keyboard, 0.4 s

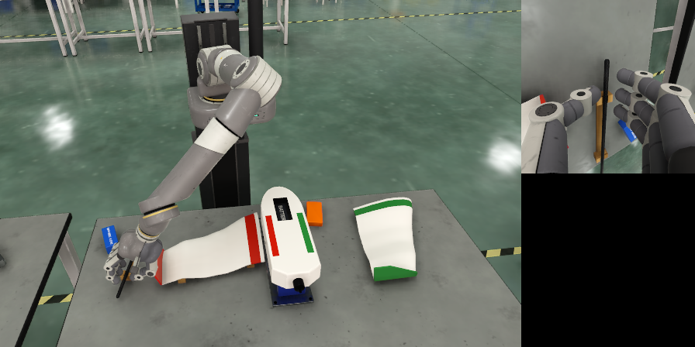R -395 890 744, -48 88 2, -88 -48 3, 20, tips 0 -23 176, 30 20 178, 0 20 178, -30 20 178. Base. Camera 981, -1 59 81, 100 2 0

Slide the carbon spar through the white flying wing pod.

> a18 f33
